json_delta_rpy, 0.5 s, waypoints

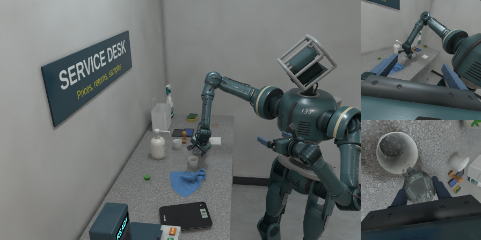R 347 -454 68, -22 -55 -81, 32 -82 47, 56. L 379 85 372, -23 -97 -10, -97 23 -4, 110. Camera 1342 832 958, -52 -76 -39, -82 58 -4

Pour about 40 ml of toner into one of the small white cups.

{"right": {"position": {"x": 0.1, "y": 0.7, "z": 1.8}, "rotation": {"roll": -0.5, "pitch": 1.3, "yaw": 0.0}, "grip": 0.43}, "left": {"position": {"x": -0.2, "y": 0.4, "z": 0.0}}}
